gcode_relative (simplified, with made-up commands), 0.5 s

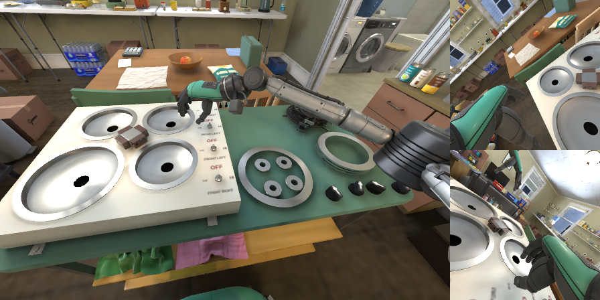R 617 8 903, 21 39 -90, 34 83 44, 34, tips 14 17 126, 21 67 125, 4 66 125, -12 67 122, -28 69 109. L 517 380 1024, 0 0 -100, -100 0 0, 96, tips 15 12 123, 21 -106 124, 4 -106 125, -13 -107 122, -28 -104 102. Base. Head -10 33. Camera 192 -16 1195, 67 -14 -73, -17 -98 4

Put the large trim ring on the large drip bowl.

T1 G91 G1 X-0.6 Y-0.3 Z41.4 A0.0 B0.0 C0.0 S24.1
T1 M100 (thumb) 0.2 9.5 -1.6
